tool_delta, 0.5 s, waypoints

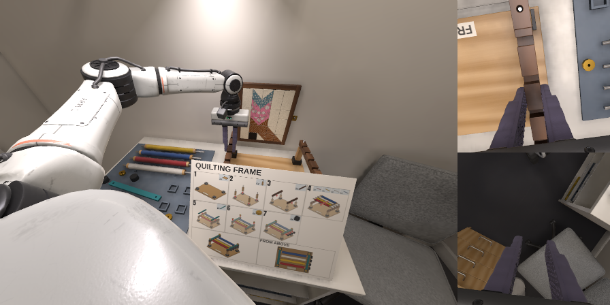R 437 229 -126, 0 100 0, -21 0 98, 34. L 6 395 497, 0 100 0, -99 0 16, 21. Base. Head 40 40. Camera 553, 0 64 77, 100 0 0

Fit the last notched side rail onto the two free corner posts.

R500500500 L500500524500500500513
